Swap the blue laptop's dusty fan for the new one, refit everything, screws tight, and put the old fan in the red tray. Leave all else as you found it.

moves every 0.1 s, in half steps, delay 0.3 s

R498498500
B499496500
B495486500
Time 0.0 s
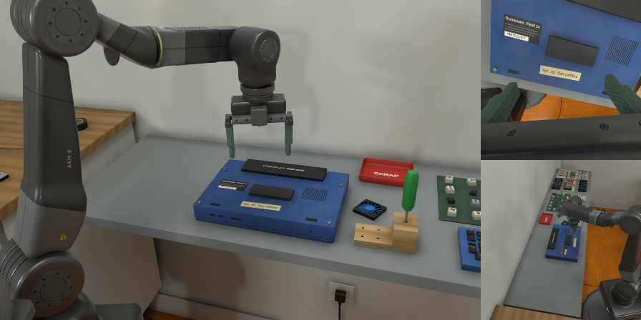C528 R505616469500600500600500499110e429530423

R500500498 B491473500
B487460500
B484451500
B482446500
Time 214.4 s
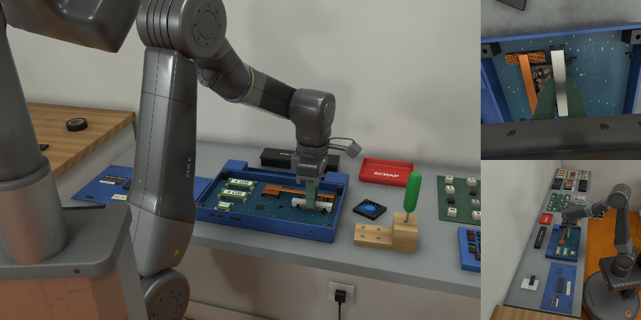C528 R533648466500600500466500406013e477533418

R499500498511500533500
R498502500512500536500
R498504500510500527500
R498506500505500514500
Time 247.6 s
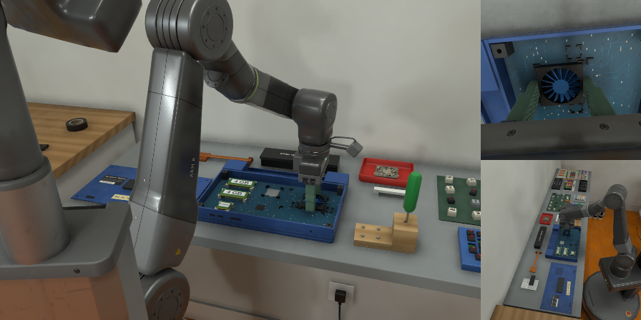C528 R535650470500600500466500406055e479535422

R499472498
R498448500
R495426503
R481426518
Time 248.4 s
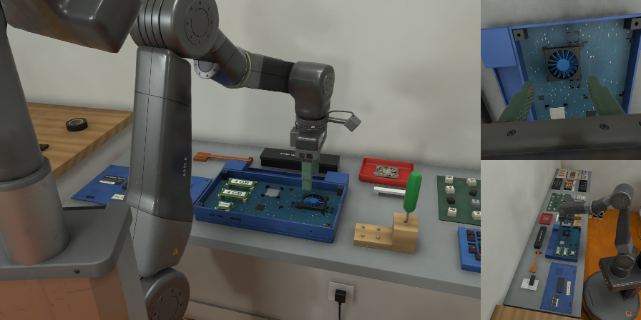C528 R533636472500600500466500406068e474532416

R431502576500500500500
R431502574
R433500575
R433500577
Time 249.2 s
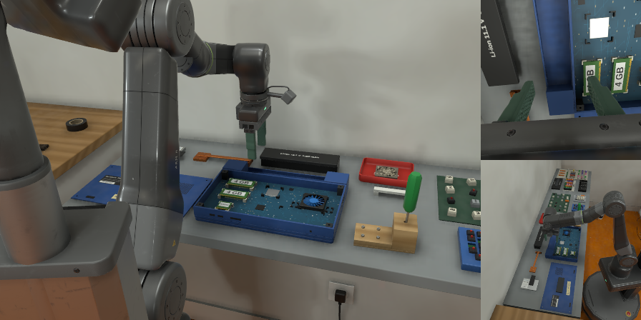C528 R504632504500600500466500406068e465535430

R433500575
R436500573
R439500568
R450500556
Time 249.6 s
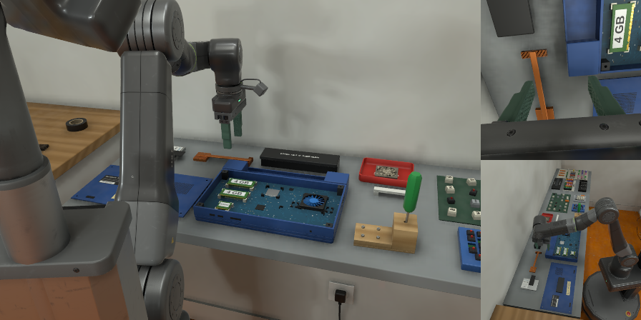C528 R487633524500600499466500406068e460540440

R464500539
R479500520
R492498506
hold
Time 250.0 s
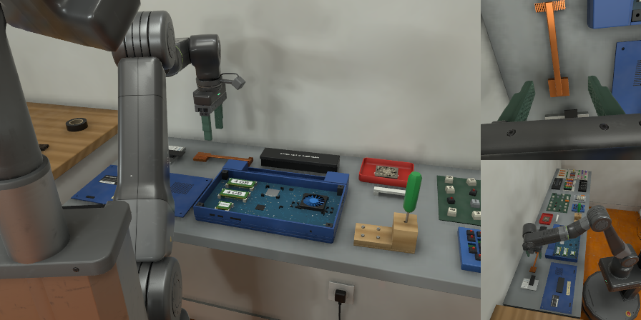C528 R474633538500600500466500406068e455547450

hold
hold
hold
hold
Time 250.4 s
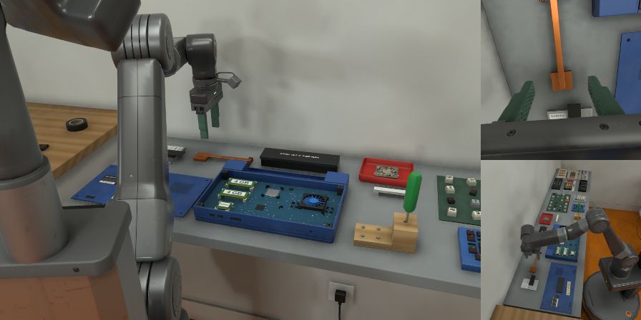C528 R473633539500600500466500406068e454548452

hold
R502500499
hold
R500498498
hold
R499500498500500500496
R502512499
R505524497
R507530496500498500496
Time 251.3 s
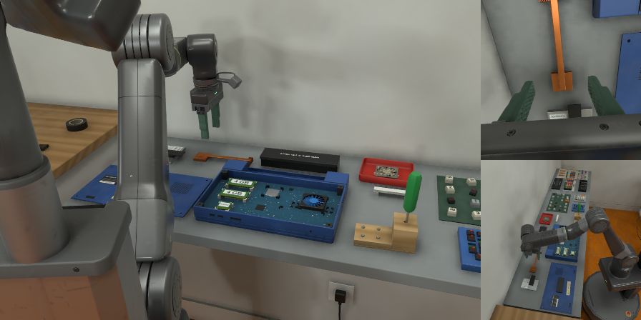C528 R473633539500600500466500406068e454548452

R507532496
R505532497500500500496
R503532497
R503534497500500500496
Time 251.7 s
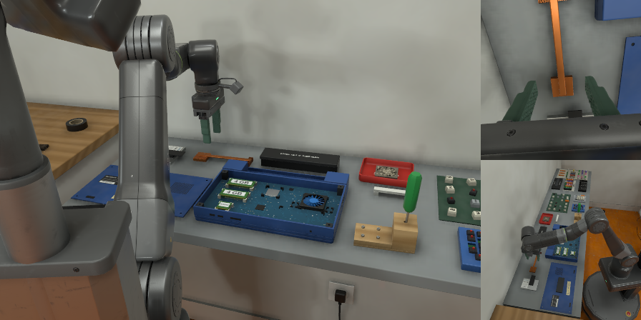C528 R474638539500600500466500406061e455549453

R502532499
R500528498500500500496
R500524498
R500522498500500500496
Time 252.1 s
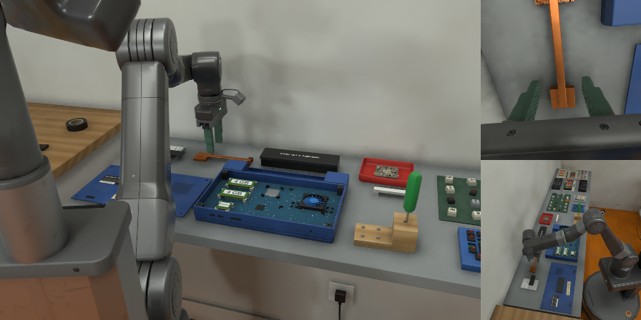C528 R475646539500600500466500406053e455551456

R499518498
R499510498502500499496
hold
R500496498500500500496
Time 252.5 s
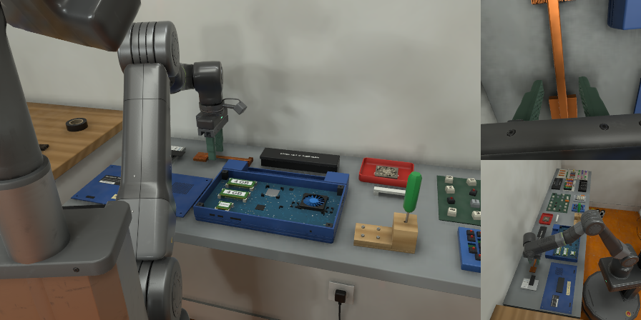C528 R475652539500600499466499406045e456553458

R500498500
R500498500500500500495
R499498498500500500463
hold
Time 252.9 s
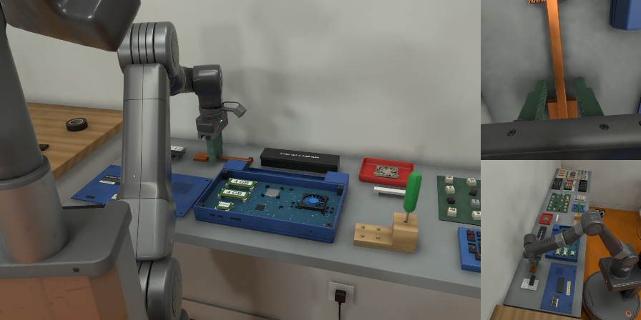C528 R475653539500600500466500406037e455553458

hold
hold
R500496498
R500480498
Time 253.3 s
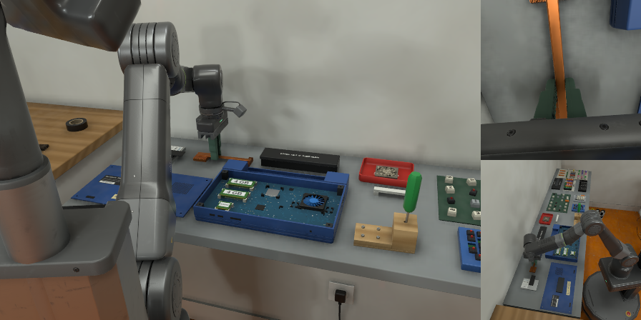C528 R475653539500600500466500406011e455553458

R500458500
R499430498
R501410494
R516408477
R535424455
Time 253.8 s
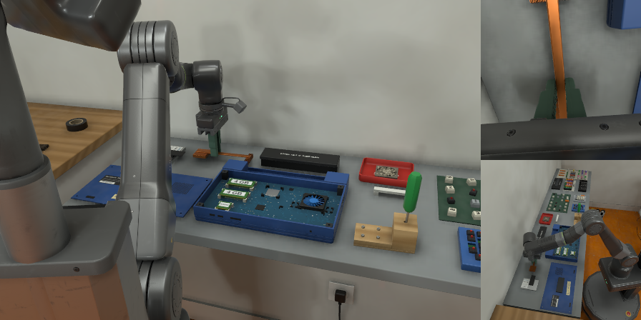C528 R475649539500600500466500406011e455552456

R552458434
R562486420
R566500413500500500500
R566500413
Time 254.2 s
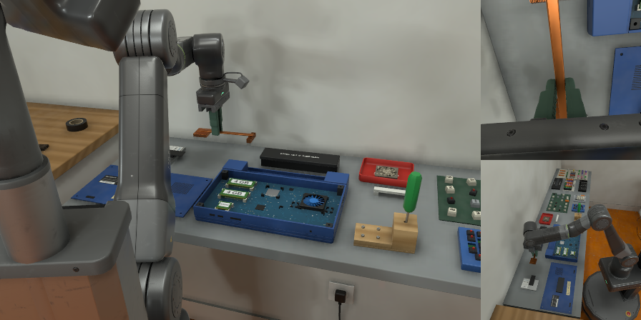C528 R479630534500600500466500406011e457545448

R566500413
R566500413
R566500413
R565500415500502500500
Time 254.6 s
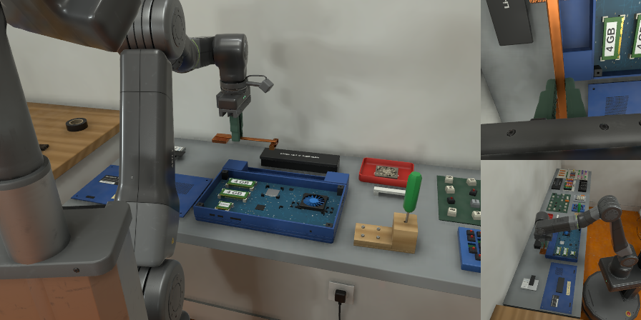C528 R494629516500600500466500406011e462538435

R565500415
R565504415
R556522427
R542542442
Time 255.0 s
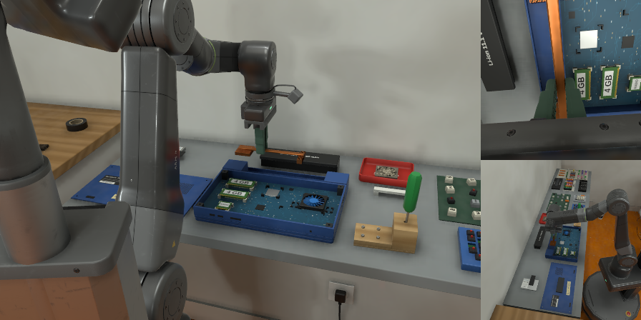C528 R507630499500600501466500406011e466533424

R522546468
R507538489500500500500
R500520498
hold
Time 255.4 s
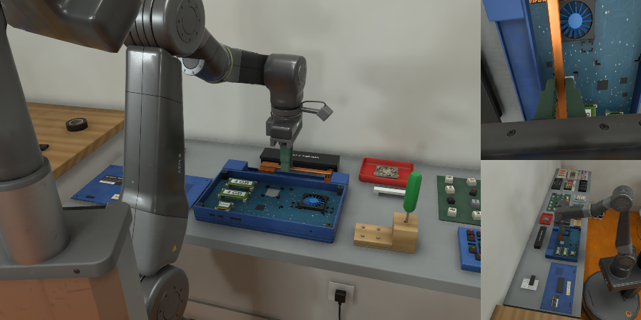C528 R521634483499600501466501406011e470532418

hold
hold
hold
R496498499
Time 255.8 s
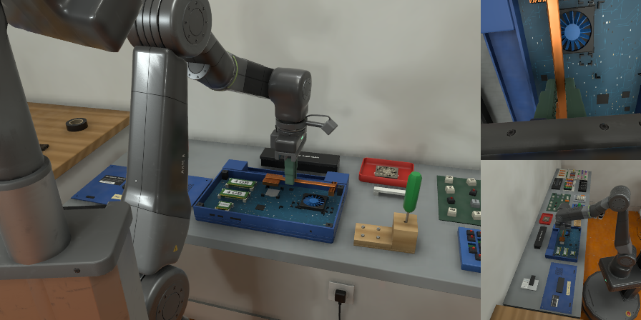C528 R523641480499600500466500406011e472533420

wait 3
R498510500499500498500
R498520500
R498524500499500498500
R498522500499500496500
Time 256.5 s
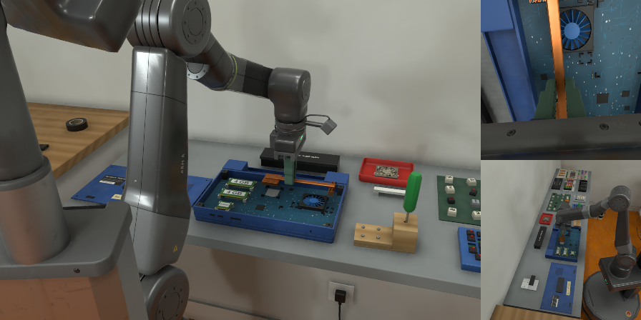C528 R522640480499600500466500406011e471533420

R498516500
R499510498
R499506498
hold
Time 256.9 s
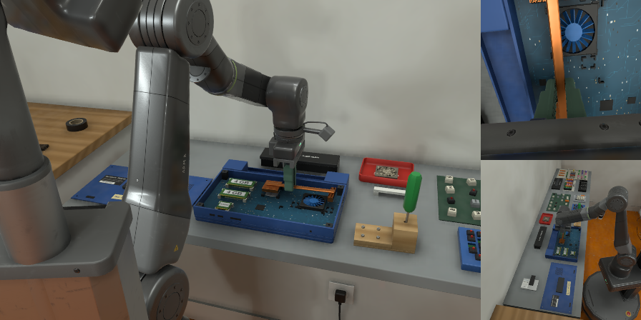C528 R522646480502600499466500406011e472534423

hold
hold
R499506498500500500500
R498512500
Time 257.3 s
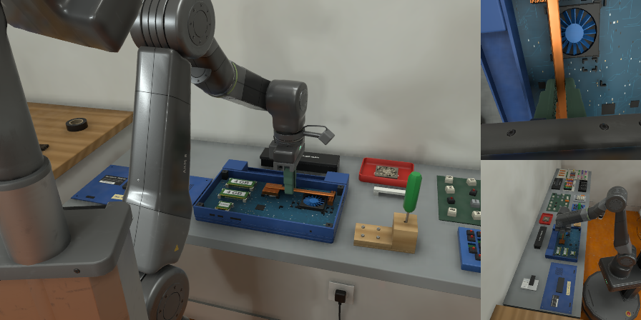C528 R523647480501600499466500406011e473534424

R498514500500500500500
R498516500501500502500
R498522500501500504500
R498526500
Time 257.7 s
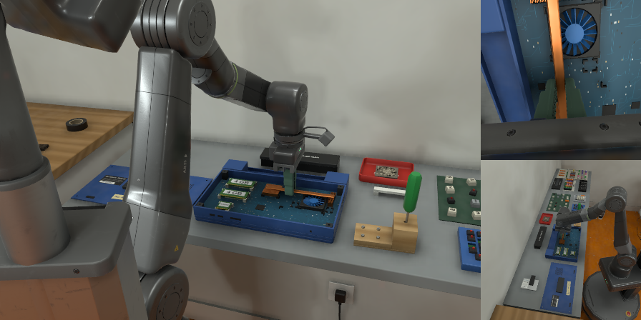C528 R523648480501600500466500406011e473534424

R498526500
hold
hold
R498516500
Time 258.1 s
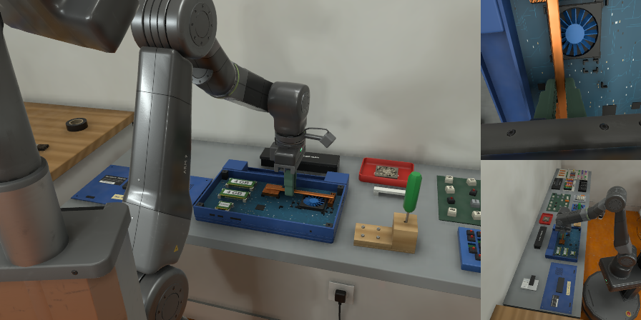C528 R523648480500600501466500406011e474535424

R498508500
R498502500
R498496500
hold
R498496500
hold
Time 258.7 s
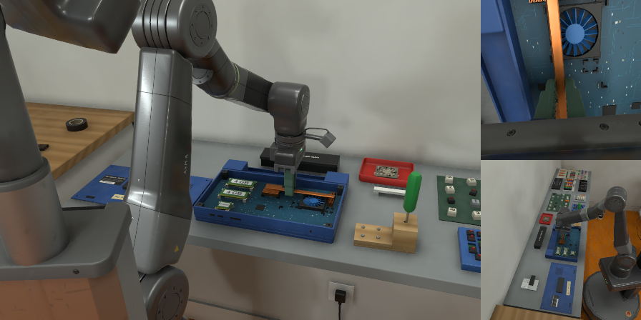C528 R523648480500600500466500406011e473535424

hold
R498494500
hold
R498502500
R500510498
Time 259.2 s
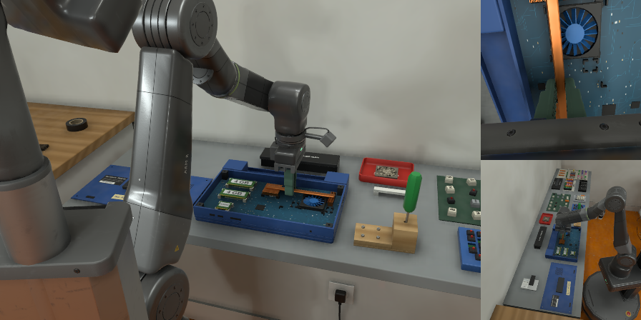C528 R523648480499600500466500406011e473535424

R499516498
R498518500
R498522500
R498526500
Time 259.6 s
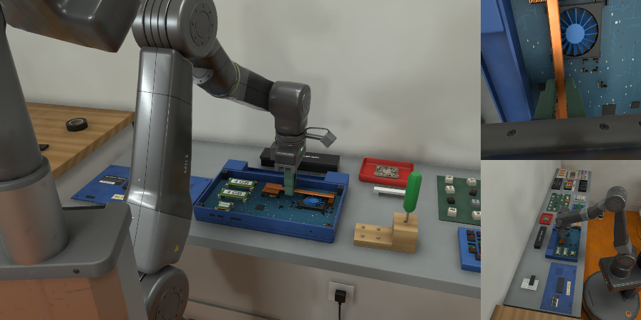C528 R523648480499600500466500406011e474535424

R498528500
hold
hold
hold
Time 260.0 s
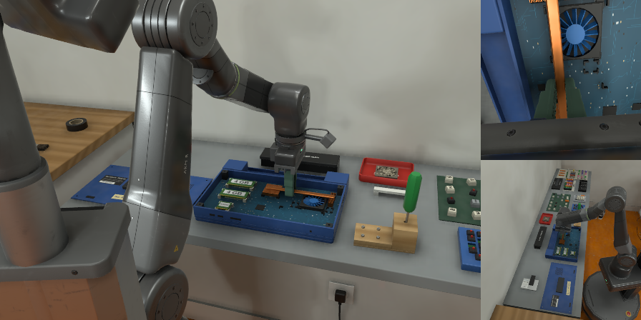C528 R523649480500600501466501406011e474535425

R498516500
R498508500
R498502500
R498496500
hold
R498496500
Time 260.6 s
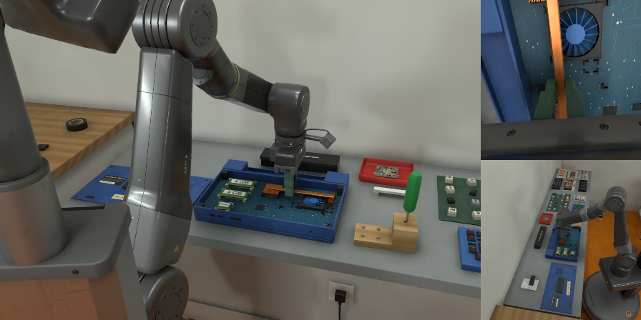C528 R523649480500600500466500406011e474535425

hold
hold
R498490500
R499482498
R499480498
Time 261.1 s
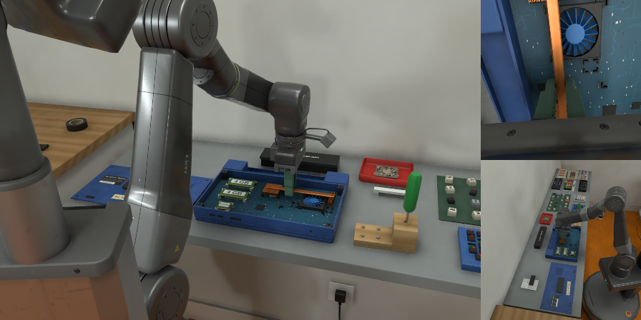C528 R523649480499600500466500406011e474535424

R499484498
hold
R498496500
hold
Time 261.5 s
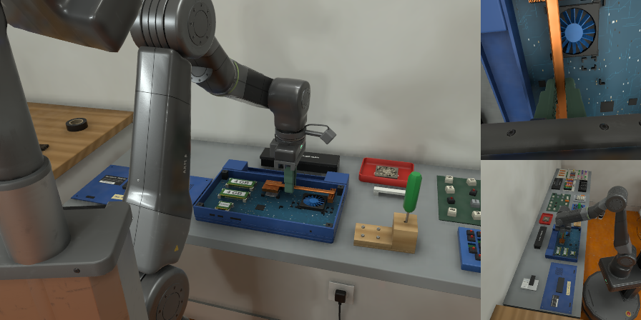C528 R522646480499600500466500406011e473534423

hold
R498504500500500498500
R496510499499500496500
R496510499499500496500
R499510498
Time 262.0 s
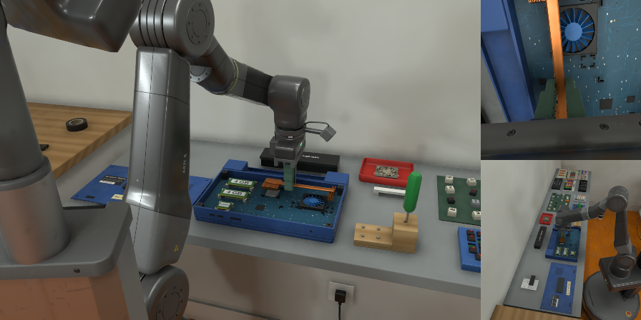C528 R522645480499600500466500406011e473534422

hold
hold
R498498500
hold
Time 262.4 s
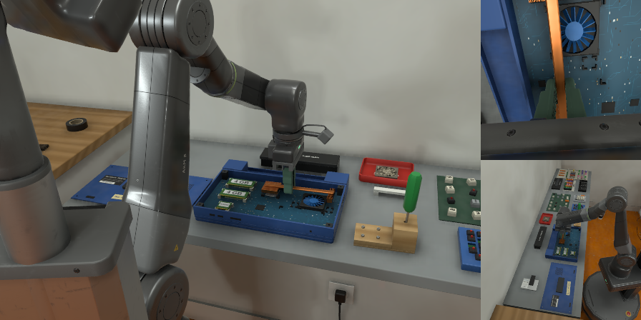C528 R522647480502600500466500406011e472534423

hold
R498502500
R499508498500500502500
R499512498
R500516498500500500500
R499518498501500502500
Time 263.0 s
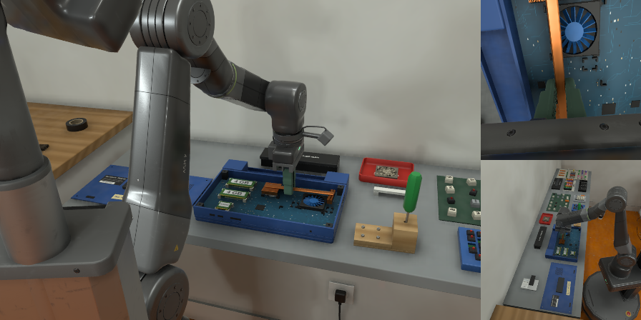C528 R522648480502600500466500406011e473534424

R499522498
hold
R499522498
hold
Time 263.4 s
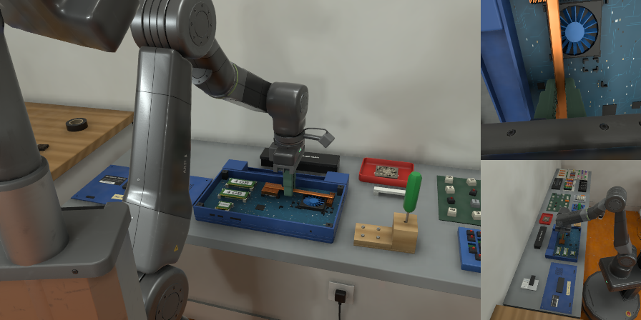C528 R522649480500600500466500406011e473535424

hold
R499516498
R499508498
R499502498
R499496498
R499494498
hold
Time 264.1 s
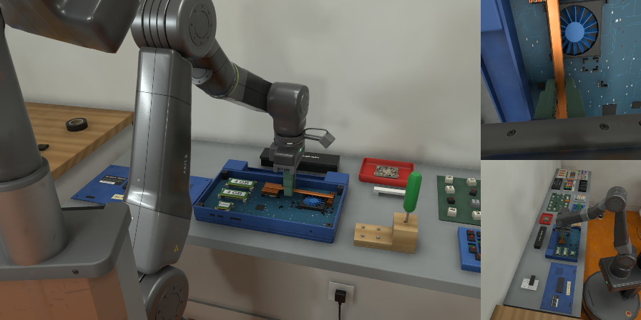C528 R522649480500600501466501406011e473535424

hold
hold
R500496498
hold
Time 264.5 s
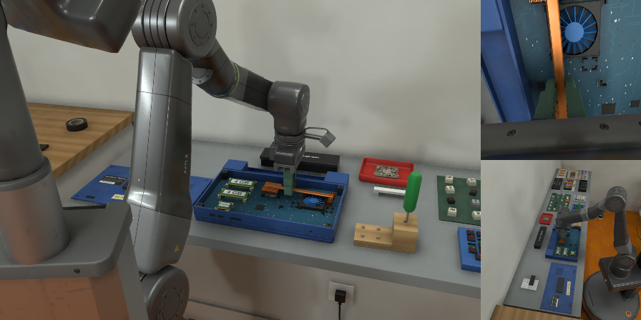C528 R522648480499600500466500406011e473535424

R498502500
R498508500
R499512498
R499516498
R499522498
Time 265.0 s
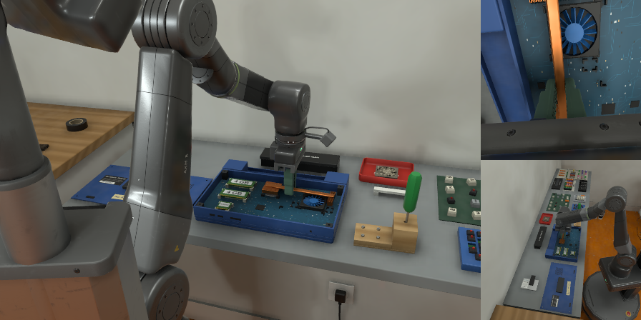C528 R522648480499600500466500406011e473535424

R499526498
R499528498
hold
hold
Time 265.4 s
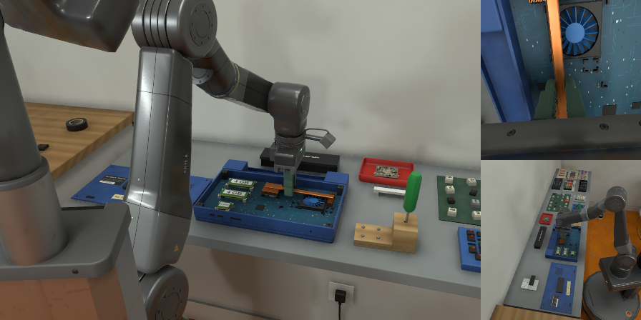C528 R522649480499600501466501406011e474535424

hold
R499516498
R499508498
R499502498
R499496498
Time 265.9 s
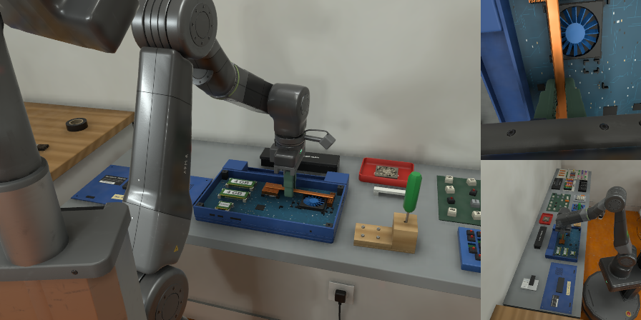C528 R522649480500600501466501406011e474535425

R499494498
hold
hold
R498498500
